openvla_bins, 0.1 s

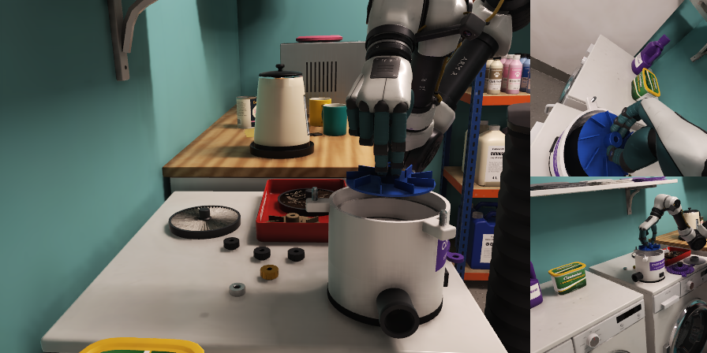R 163 -17 603, 3 96 28, -36 27 -89, 19, tips 15 28 124, 24 62 125, 7 62 125, -10 43 56, -22 42 51. Base. Camera 354, -3 -96 -28

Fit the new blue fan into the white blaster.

128 132 129 128 128 128 11 128 128 128 128 128 128 128 128 128 128 128 128 128 128 128 128 128 128
